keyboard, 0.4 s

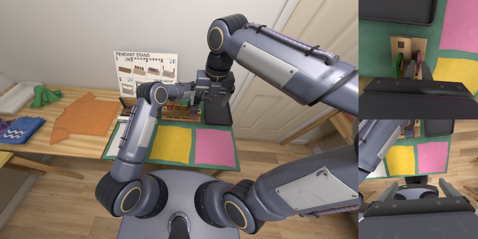R 110 337 316, 0 100 0, 100 0 -9, 110. L 98 680 520, 0 100 0, -9 0 -100, 18. Base. Head 5 55. Camera 759, 0 82 57, 100 0 0

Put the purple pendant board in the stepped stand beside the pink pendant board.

L> a1 r20
